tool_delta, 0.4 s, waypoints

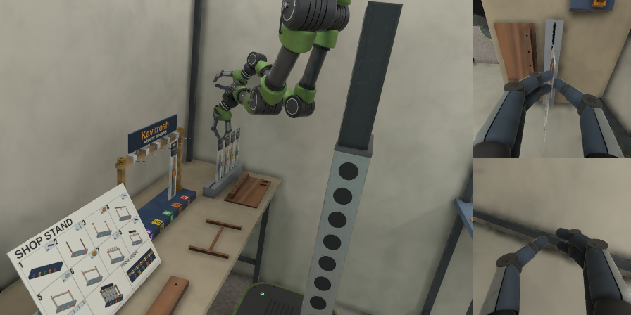R -66 305 1844, -93 31 20, -35 -91 -22, 13, tips 0 -16 146, 12 15 147, -12 15 147. L -21 527 1629, 4 100 -2, -93 4 37, 0, tips 0 9 146, 12 -7 148, -12 -7 147. Base. Camera 794, 4 36 93, 99 -10 0

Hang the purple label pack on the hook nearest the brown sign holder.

R500500500500500500501t500500500i500500500m500500500 L500498456t500491495i500508496m500505497 B500500500
